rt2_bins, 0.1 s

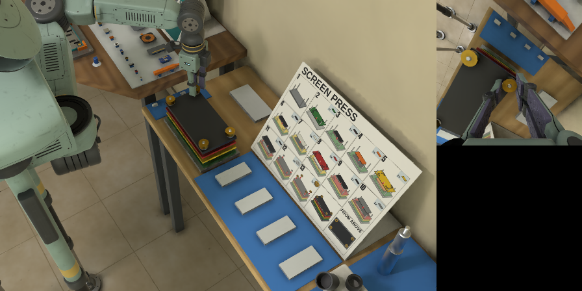R 629 144 106, 0 0 -100, 81 59 0, 25. Camera 154 -799 1099, 32 55 -77, 86 -51 -1

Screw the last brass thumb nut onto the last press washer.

0 128 128 128 128 128 108 226
